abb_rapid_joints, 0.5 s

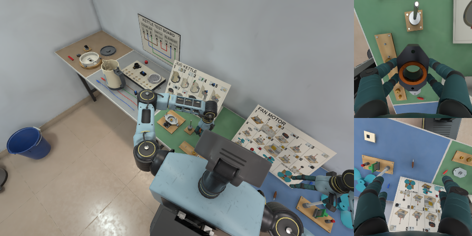R joints 116 112 -95 134 98 -105 -66, 292 -403 269, 7 6 -100, 0 100 6, 112, tips 19 -66 131, 19 66 131, -19 66 131, -19 -66 131. L joints 85 39 -94 110 -97 84 50, 427 105 136, 1 0 -100, 93 -37 1, 52, tips 19 34 130, 19 -34 131, -19 -34 131, -19 34 131. Torso joints 687. Base. Camera -98 46 1020, 51 23 -83, 44 -90 2
T_ROB_R: MoveAbsJ [115.6,111.9,-94.5,133.7,98.4,-105.5,-66.0], vmax, fine, tool0;
T_ROB_R: g_MoveTo 111.7;
T_ROB_R: Set_thumb [18.6,-65.9,131.1];
T_ROB_R: Set_index [18.6,65.8,131.2];
T_ROB_R: Set_middle [-18.6,65.8,131.2];
T_ROB_R: Set_ring [-18.6,-65.8,131.2];
T_ROB_L: MoveAbsJ [84.5,38.6,-94.2,109.8,-97.2,83.9,49.7], vmax, fine, tool0;
T_ROB_L: g_MoveTo 51.9;
T_ROB_L: Set_thumb [18.6,33.9,130.5];
T_ROB_L: Set_index [18.6,-34.3,130.9];
T_ROB_L: Set_middle [-18.6,-34.3,131.0];
T_ROB_L: Set_ring [-18.6,33.9,130.9];
Set_torso [686.7];
Set_base [0.0,0.0,0.0];

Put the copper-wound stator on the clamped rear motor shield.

T_ROB_R: MoveAbsJ [115.6,112.0,-94.6,133.7,98.2,-105.4,-66.1], vmax, fine, tool0;
T_ROB_R: Set_thumb [18.6,-65.8,131.2];
T_ROB_R: Set_index [18.6,65.7,131.2];
T_ROB_R: Set_middle [-18.6,65.7,131.2];
T_ROB_R: Set_ring [-18.6,-65.7,131.2];
T_ROB_L: MoveAbsJ [88.9,60.6,-91.1,107.7,-91.5,88.2,29.8], vmax, fine, tool0;
T_ROB_L: g_MoveTo 36.4;
T_ROB_L: Set_thumb [18.6,17.8,127.5];
T_ROB_L: Set_index [18.6,-9.7,124.9];
T_ROB_L: Set_middle [-18.6,-9.2,125.0];
T_ROB_L: Set_ring [-18.6,10.9,124.9];
